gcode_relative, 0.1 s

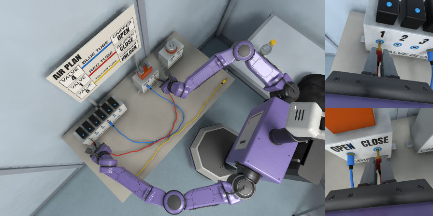R 657 -54 87, 73 -16 -66, -21 -98 0, 14. L 766 441 87, 74 -17 -65, -23 -97 0, 14. Base. Camera 417 325 1188, 13 -22 -97, -86 -51 0

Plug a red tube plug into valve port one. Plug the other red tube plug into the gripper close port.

T1 G91 G1 X4.9 Y-0.6 Z-0.2 A0.1 B-0.2 C0.0 S0.0
T2 G91 G1 X4.6 Y-0.9 Z0.1 A0.0 B0.0 C0.0 S0.0
